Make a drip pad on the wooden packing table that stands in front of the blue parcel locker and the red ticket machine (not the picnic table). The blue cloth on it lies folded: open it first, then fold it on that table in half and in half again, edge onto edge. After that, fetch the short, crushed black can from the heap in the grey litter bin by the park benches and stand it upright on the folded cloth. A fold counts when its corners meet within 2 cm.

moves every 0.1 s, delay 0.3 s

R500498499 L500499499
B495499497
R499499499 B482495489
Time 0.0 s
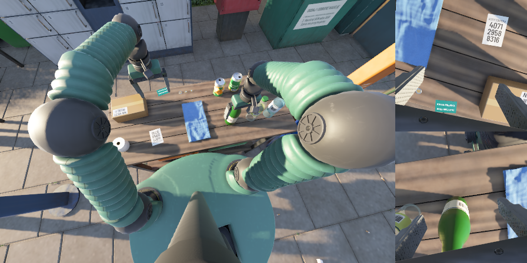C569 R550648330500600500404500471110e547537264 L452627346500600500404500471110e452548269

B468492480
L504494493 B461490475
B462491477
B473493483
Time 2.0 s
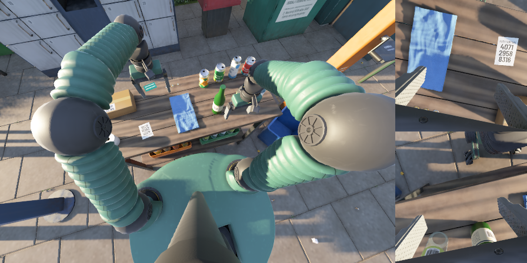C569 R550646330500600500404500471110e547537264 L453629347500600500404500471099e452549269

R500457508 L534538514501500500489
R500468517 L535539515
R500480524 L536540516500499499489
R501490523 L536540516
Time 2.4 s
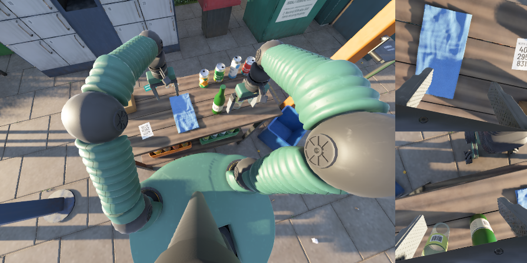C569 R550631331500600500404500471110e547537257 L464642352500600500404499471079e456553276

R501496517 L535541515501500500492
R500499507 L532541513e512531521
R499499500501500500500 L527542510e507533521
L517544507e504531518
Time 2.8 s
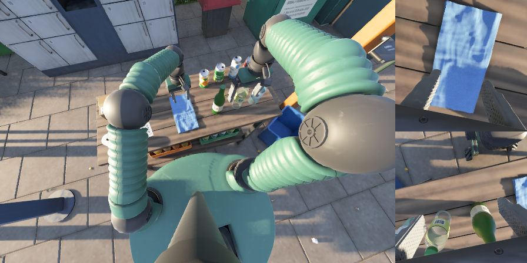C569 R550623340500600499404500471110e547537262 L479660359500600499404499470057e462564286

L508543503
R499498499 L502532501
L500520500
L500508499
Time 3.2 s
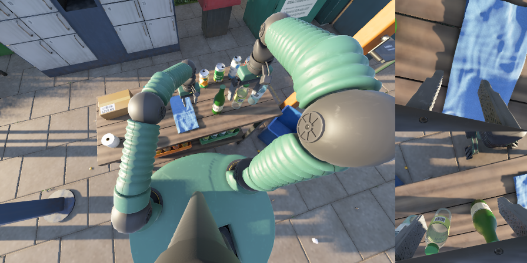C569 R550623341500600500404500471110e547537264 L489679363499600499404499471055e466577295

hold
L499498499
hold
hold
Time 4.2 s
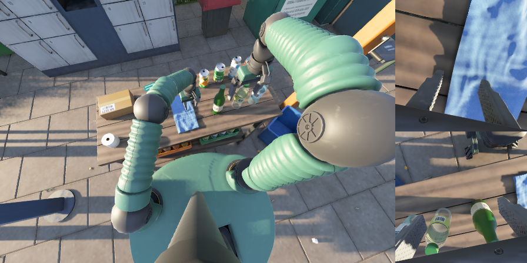C569 R550623341500600500404500471110e547537264 L489686363500600500404500471055e467582297

R499499499
hold
L499500499
L499502500500500499500
L499503501501500498500
L500504501
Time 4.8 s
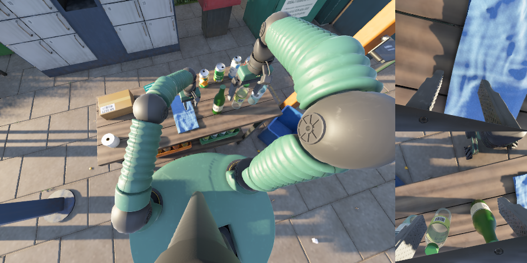C569 R550623341500600500404500471110e547537264 L489686363500600500404500471055e467582297

L500504500500500499500
L500504500500500499500
L499504499
L499504499
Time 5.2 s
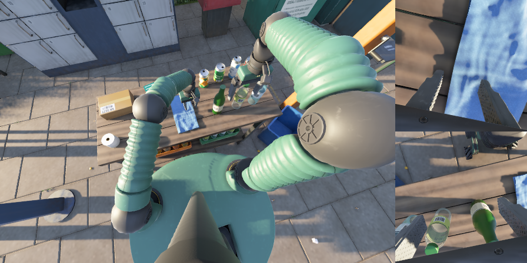C569 R550623341500600500404500471110e547537264 L489688364501600501404501471055e467584298

L499504499
L499504499
L500504499
L500504499
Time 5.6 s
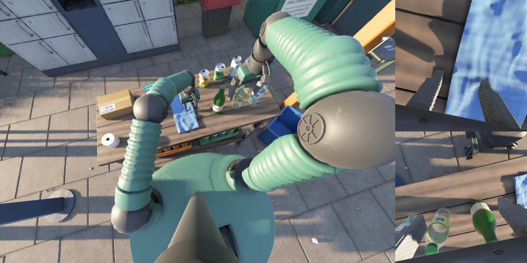C569 R550623341500600500404500471110e547537264 L489690364502600501404502471055e466585298

L500504499
L499505498
L499505498
L499505499
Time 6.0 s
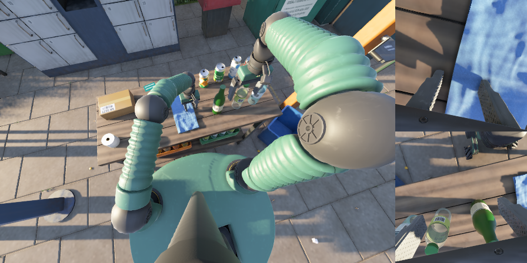C569 R550623341500600500404500471110e547537264 L489693364502600501404502471055e467586299

L499498499
hold
hold
hold
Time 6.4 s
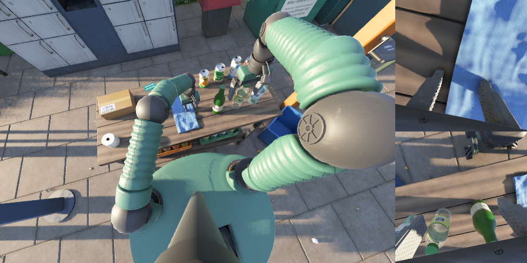C569 R550623341500600500404500471110e547537264 L489694365502600501404502471055e467587299

L500499498
hold
hold
L500500499
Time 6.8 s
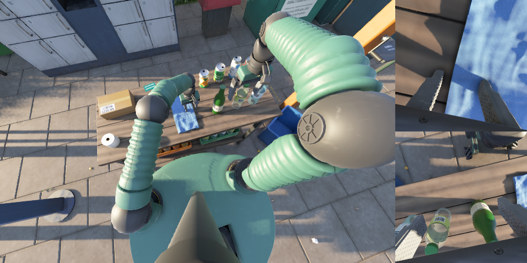C569 R550623341500600500404500471110e547537264 L489694364502600501404502471055e467587299

L498501498500500500489
L496500497500500499500
L494500497500500499484
L493500497500500499500
L493500497501500498490
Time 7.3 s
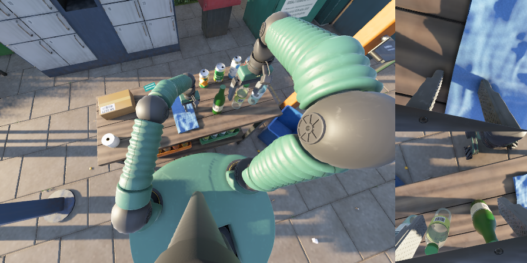C569 R550623341500600500404500471110e547537264 L489694364502600501404502471049e467587299

L492499497501500498490
L493498497500500498490
L492498497500500499490
L494498497500500500493
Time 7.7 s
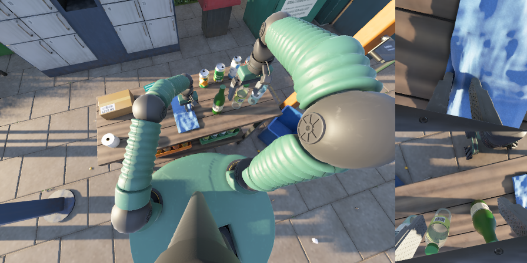C569 R550623341500600500404500471110e547537264 L486694363503600501404504471023e464584299

L495498497500500500494
L496498498500500500495
hold
L499498499
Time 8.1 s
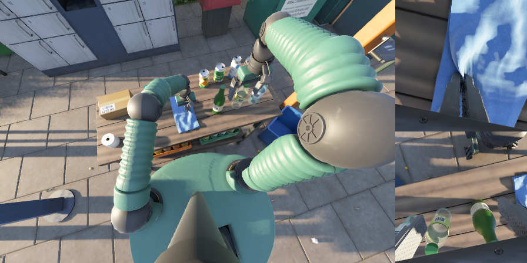C569 R550623341500600500404500471110e547537264 L484694362504600501404504471003e462583298

hold
hold
hold
hold
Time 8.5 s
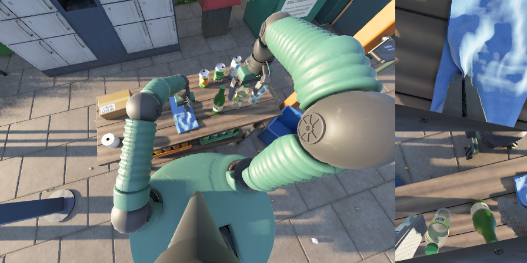C569 R550623341500600500404500471110e547537264 L483694362504600501404504471002e462583298

L495488498501500497500
L491478497502500494500
L489474496503500493500
L490476496502500494500
L493484497
hold
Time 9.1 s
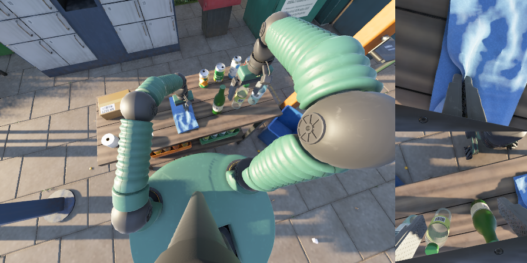C569 R550623341500600500404500471110e547537264 L481688362509600503405510471002e456576295

hold
L500499499
hold
hold
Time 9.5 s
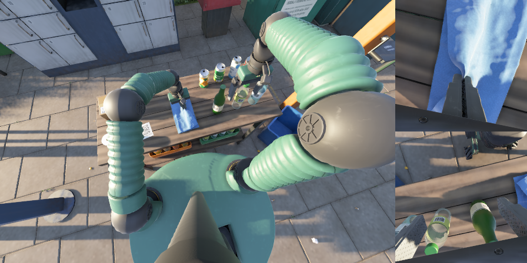C569 R550623341500600500404500471110e547537264 L479683361513599504405514471002e454574294

L491491496502500495500
L482483494503500490500
L472478491503501487500
R496498498500499500500 L465479488503501486500
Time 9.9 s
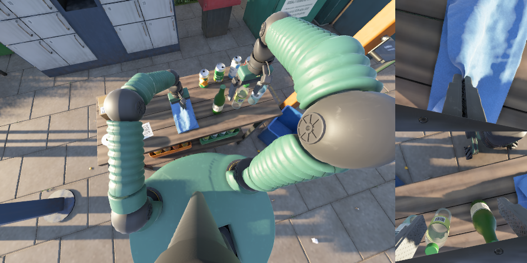C569 R550623341500600500404500471110e547537264 L478682361515599505406516471002e452572293

R489499501500495500500 L461484487504500486500
R480501505500490500500 L459490487504500487500
R466503509500483500500 L459496488503500487500
R454505513501478500500 L459503488503500487500
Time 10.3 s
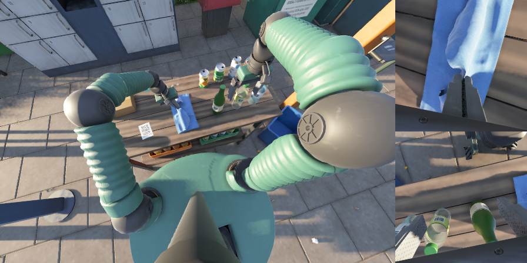C569 R549623341500600500405500468110e547537265 L465675357533594511410535473002e434566286

R447506514501475500500 L460510488503500486500
R446505514500473500500 L462515488504500486500
R446505514500473500500 L467521489504500487500
R446506514500473500500 L472526491504500487500
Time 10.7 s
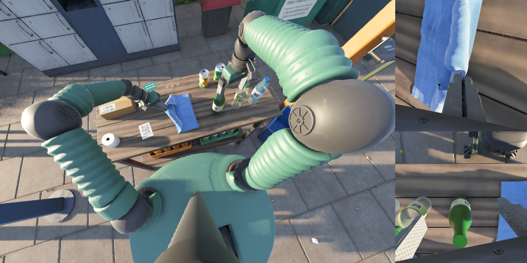C569 R534625345500600500416500446110e545538269 L450675352547587515417549475002e419568280

R447506514501474501500 L478526493504500488500
R449508514501474501495 L485522495503500490515
R457517512501476501500 L493512497
R466528510500478501489 L497502498500500499517
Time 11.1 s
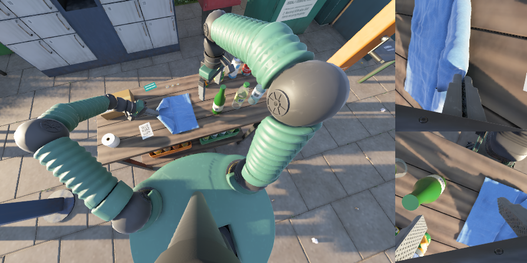C569 R512628351501600499443500418110e541541280 L437685348563575519428566478002e402581276

R476539508500480501500 L491490496499500503500
R482547506501482501491 L483482494498500508500
R485551504501483501500 L486479494496500515500
R486552503501483500491 L496480497494500520504
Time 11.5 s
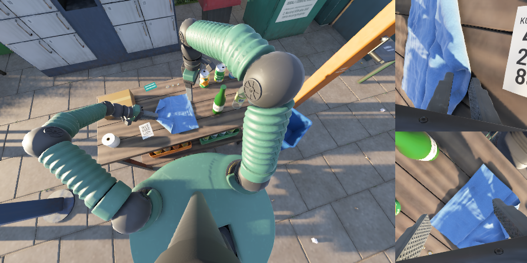C569 R493640357501600499478499402096e533548293 L433689347567571520432570480026e396589274

R486552505501483500500 L507482500492500525500
R486552505501483501491 L514486503492500527500
R486551505501483501500 L525493507492500528500
R487549504501484501497 L533499509492500528500
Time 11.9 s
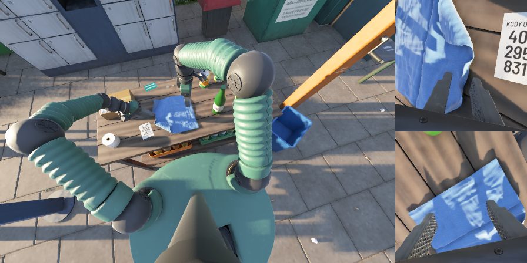C569 R486662359501600499503499400077e528556304 L430681346546587514416548474030e409572276

R490538504501487500500 L534501509493500525500
R494525503501492500500 L528501508495500520500
R497511501501496501500 L516500504497500512500
L506499500
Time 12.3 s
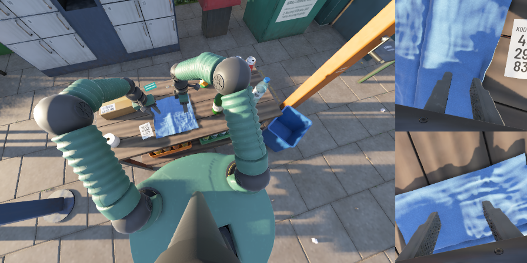C569 R479682360501600499526499403065e522568312 L440680349511599503405511471030e435564284

hold
hold
hold
hold
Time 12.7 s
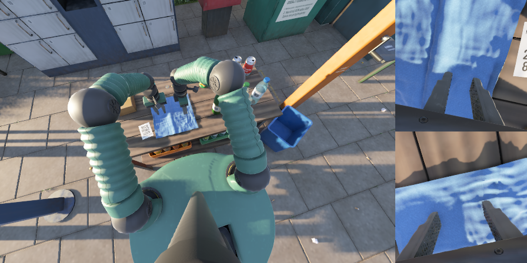C569 R478685360500600500529500404065e521570314 L444681350500600500404500471030e443565287

hold
R501499500 L501500499
hold
hold
R501498499
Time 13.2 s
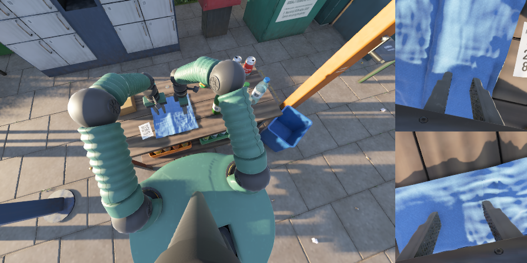C569 R478685361500600500529500404065e521570314 L444681350500600500404500471030e443565287

hold
L501498499
R500493499500500500490 L500498499500504500500
R498484500 L499497499500509500500
R497477500500500500489 L498496499500516500504
R497474499 L498495499500524500500
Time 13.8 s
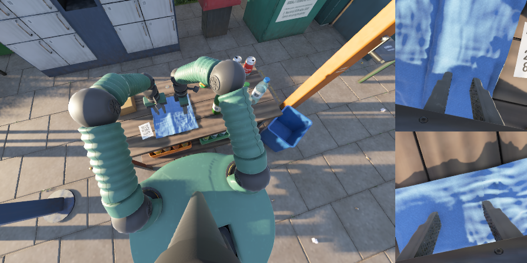C569 R479685361500600500529500404065e521570314 L445681350500600500404500471030e443565287

R498479500 L497494498500530500505
R499489500 L497494498500531500500
L496494499500531500503
L496494499500531500500
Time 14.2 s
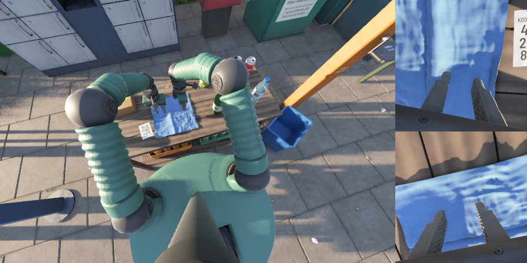C569 R478677361500600500529500404046e522566312 L444680350500600500400500493034e441565287

L496494499500531500500
L497494498501531500500
L496494498501531500504
L496494499500531500500
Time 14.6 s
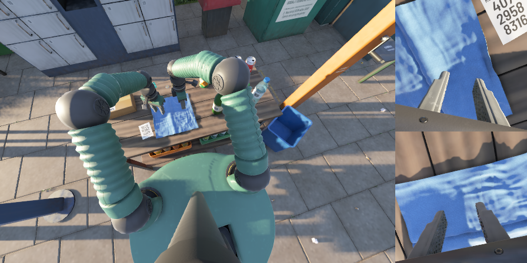C569 R477675361500600500529500404046e522566311 L442678350501600500407501538038e437565285

L497494499500531500500
L497495499500531501500
L497495499500527501504e489504499
L498496499500520500500
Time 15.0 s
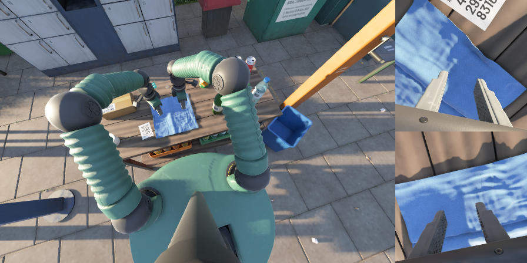C569 R477675361500600500529500404046e522566311 L440676350501600500434500575042e433565284

L498497499500512500500
hold
L501498499500501500500
hold
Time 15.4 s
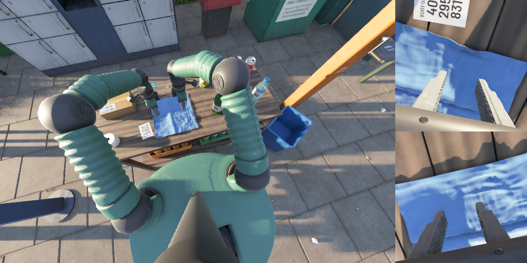C569 R477675361500600500529500404046e522566311 L439675350500600500467500594046e429566283

hold
R502509498 L502509498
R504521497 L504520496501500500500
R505530496500500499500 L505529496
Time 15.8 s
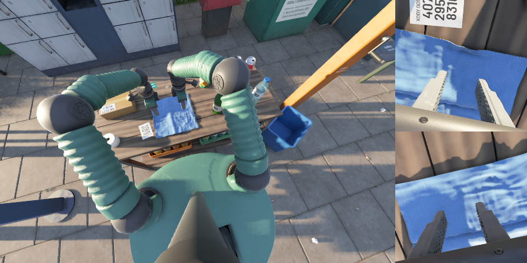C569 R477675361500600500529500404046e522566311 L439675350500600500471500596046e429566283

R505532496 L504531496
R504529496 L503530497
R502524498 L502525498
R501517499 L501517499
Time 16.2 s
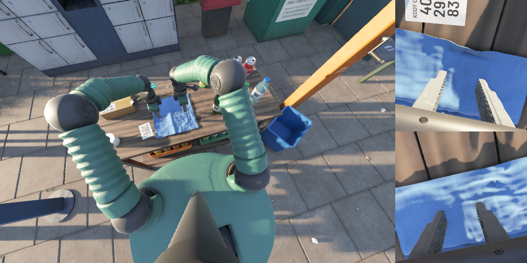C569 R478684360501600500529500404046e521569313 L440684349500600500471500596046e429568285

R501510499501500501492 L501509499500500500492
R500503499 L501503500
R500501499500500500490 L501500499500500500490
R500501500500500500490 L500500499500500500490
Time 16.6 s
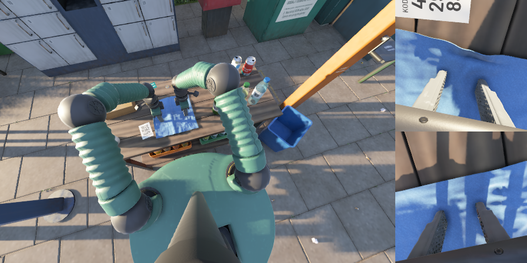C569 R479694360501600500529500404046e519574316 L441694348500600500471500596046e429574289

R500501500500500500490 L500500500500500500490
R500501500500500500493 L500500500500500500493
R500501499500500500490 L501500500500500500490
R500501499
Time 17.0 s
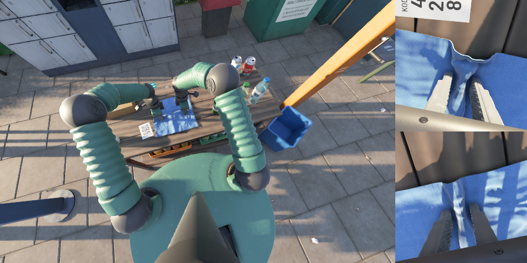C569 R479694360500600500529500404025e519574317 L441694349500600500471500596025e429575290

R499501499500500500492 L501500500500500500492
R500501499 L501500499
R501501500500500500495 L500500499500500500495
R500501499
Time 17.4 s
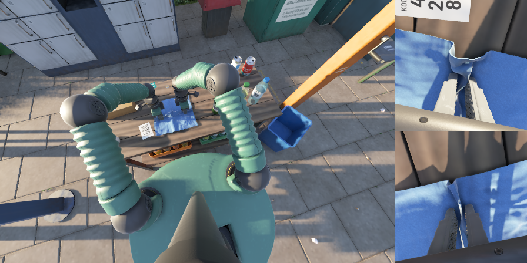C569 R479694360500600500529500404006e519574317 L441694349500600500471500596005e429575291

L501500499
hold
hold
hold
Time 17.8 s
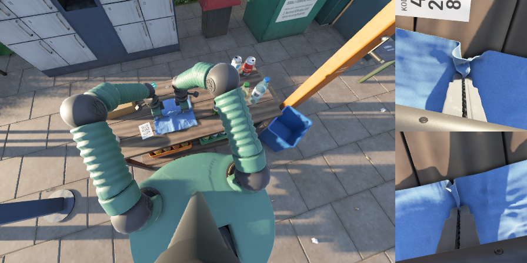C569 R479694360500600500529500404002e519574317 L441694349500600500471500596002e429575291

R496492506500497500500 L498491501500497500500
R492482513500493500500 L496480504500493500500
R489470519500490500500 L494470507500490500500
R488464521500489500500 L494464507499489500500
R487461522500488500500 L494461507500488500500
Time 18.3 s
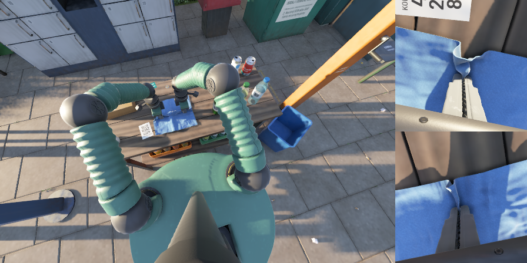C569 R478693361500600500531500405002e519574317 L441693349500600500470500595002e429574290

R486461523500487500500 L494461507500487501500
R483462523503486502500 L492462507502486502500
R480464521505486504500 L491464505505486503500
R480468517508487505500 L490468502508487505500
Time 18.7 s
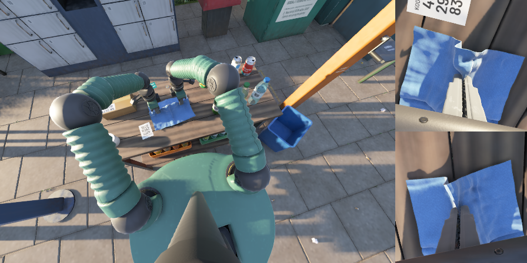C569 R472678371500600500547500412002e519576318 L438678352500600501453499588002e430567285

R482473514511488508500 L492473501510489508500
R490483507514493511500 L497484499513493512500
R500493500517497515500 L501493497516497515500
R506500494518499516500 L506499494518499516500
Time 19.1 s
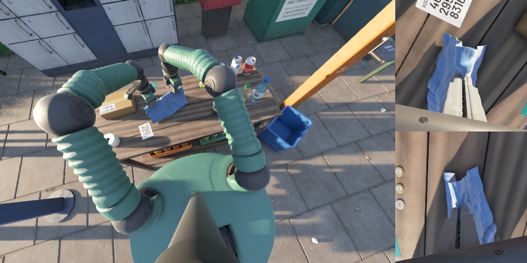C569 R465665378496600506561507421002e518576317 L435665354495600507439492578002e433561280

R509502490518500516500 L509501490518500516500
R515507483517500515500 L515507483517500515500
R521512475514500513500 L521513476515500513500e542497493
R524518471510500510500 L525519472511501509500e527503501
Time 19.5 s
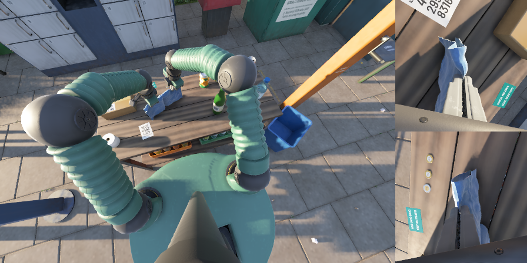C569 R463662380476593527563536431002e527562310 L434662354475593527438464569002e445551272

R524523471506500506500 L524523472507500506500e511508510
R522527473504500503500 L522527474504500503500e506512517
R521529475 L521529475502500502500e504516521
R520531476 L521532476e506520524
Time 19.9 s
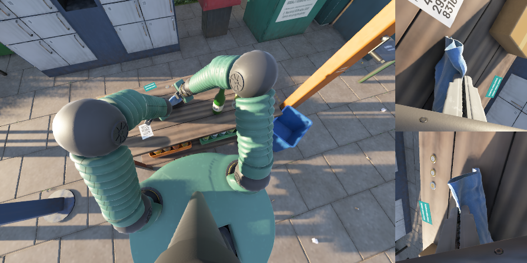C569 R472669370459579546553561441002e528553300 L443668344459579546448439559002e461550271

R519533477 L519533478e506524526
R517530481 L516530481e505523524
R512523485 L512523485500500499500e505520518
R506512491 L507513491
